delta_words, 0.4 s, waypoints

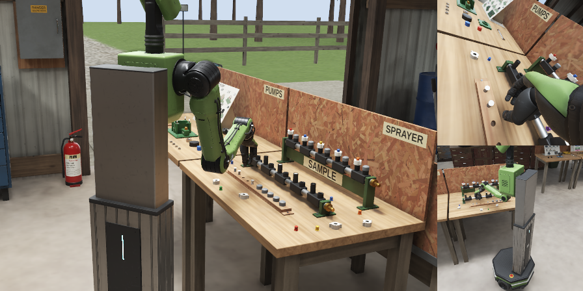R 136 665 2134, 0 100 0, 39 0 92, 20, tips 15 29 124, 24 65 125, 6 64 125, -10 40 66. Base. Camera 743, 0 27 96, 100 -2 0

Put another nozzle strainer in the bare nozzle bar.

R left 30 down 25 away 16 ccw 5t500500500i500500500m500500500r500500500 B500500500
